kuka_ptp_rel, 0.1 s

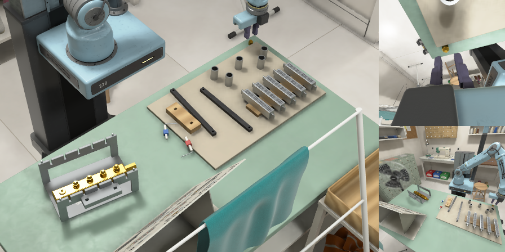R joints -79 44 -43 100 22 59 10, 390 407 46, 0 0 -100, -10 -100 0, 22. Torso joints 518. Camera 1408 -803 1369, -48 45 -75, 66 75 3

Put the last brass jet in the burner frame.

PTP_REL {A1 0.15, A2 0.30, A3 0.24, A4 0.11, A5 0.41, A6 -0.46, A7 -0.06}
